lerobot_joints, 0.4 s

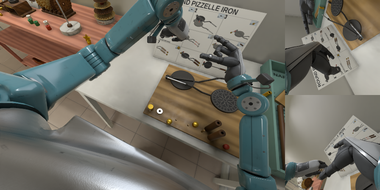R joints 25 11 -19 107 60 -26 57, 561 -24 248, 19 97 14, 98 -20 4, 72, tips 15 -12 123, 15 105 124, 6 44 75. L joints 64 17 -39 102 28 -97 -37, 598 135 211, 49 48 -72, -43 86 28, 21, tips 15 -22 124, 15 -72 125, 6 -44 74. Torso joints 277. Base. Head 26 59. Camera 141 30 515, 46 23 -86, 45 -90 0
{"right_j1.pos": 25.0, "right_j2.pos": 11.5, "right_j3.pos": -19.4, "right_j4.pos": 107.0, "right_j5.pos": 59.5, "right_j6.pos": -25.8, "right_j7.pos": 56.9, "right_grip.pos": 75, "right_thumb_x.pos": 15.1, "right_thumb_y.pos": -12.3, "right_thumb_z.pos": 123.0, "right_index_x.pos": 15.1, "right_index_y.pos": 105.4, "right_index_z.pos": 123.7, "right_middle_x.pos": 6.1, "right_middle_y.pos": 43.8, "right_middle_z.pos": 74.7, "left_j1.pos": 64.2, "left_j2.pos": 17.0, "left_j3.pos": -39.5, "left_j4.pos": 102.2, "left_j5.pos": 28.3, "left_j6.pos": -96.9, "left_j7.pos": -37.2, "left_grip.pos": 22, "left_thumb_x.pos": 15.0, "left_thumb_y.pos": -21.5, "left_thumb_z.pos": 124.2, "left_index_x.pos": 15.4, "left_index_y.pos": -71.9, "left_index_z.pos": 125.3, "left_middle_x.pos": 6.0, "left_middle_y.pos": -43.5, "left_middle_z.pos": 74.1, "t1.pos": 276.5, "forward.pos": 0.0, "left.pos": 0.0, "turn_left.pos": 0.0, "pan.pos": 26.4, "tilt.pos": 59.4}

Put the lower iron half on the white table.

{"right_j1.pos": 25.0, "right_j2.pos": 11.4, "right_j3.pos": -19.4, "right_j4.pos": 107.0, "right_j5.pos": 59.4, "right_j6.pos": -25.9, "right_j7.pos": 57.0, "right_grip.pos": 75, "right_thumb_x.pos": 15.0, "right_thumb_y.pos": -12.0, "right_thumb_z.pos": 123.1, "right_index_x.pos": 15.0, "right_index_y.pos": 105.7, "right_index_z.pos": 124.2, "right_middle_x.pos": 6.1, "right_middle_y.pos": 43.7, "right_middle_z.pos": 74.6, "left_j1.pos": 68.2, "left_j2.pos": 17.7, "left_j3.pos": -48.7, "left_j4.pos": 92.6, "left_j5.pos": 48.6, "left_j6.pos": -96.4, "left_j7.pos": -72.8, "left_grip.pos": 22, "left_thumb_x.pos": 15.2, "left_thumb_y.pos": -21.9, "left_thumb_z.pos": 124.3, "left_index_x.pos": 14.9, "left_index_y.pos": -71.7, "left_index_z.pos": 125.6, "left_middle_x.pos": 6.0, "left_middle_y.pos": -43.5, "left_middle_z.pos": 74.2, "t1.pos": 276.1, "forward.pos": 0.0, "left.pos": -0.3, "turn_left.pos": 0.0, "pan.pos": 26.4, "tilt.pos": 59.4}
